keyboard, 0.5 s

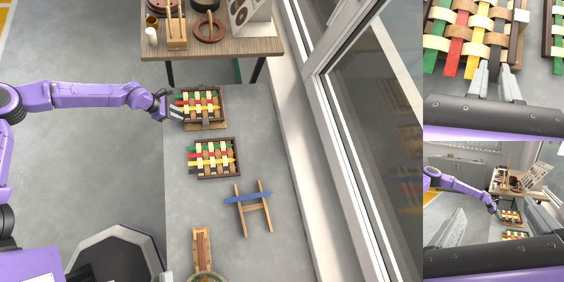R -92 415 -85, -16 7 98, 94 -30 18, 94. L -79 807 428, 65 75 7, 11 0 -99, 21. Camera 851, 6 93 37, 100 -7 0

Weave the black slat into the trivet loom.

R> a1 w1 L> a46 r74 s3 z19
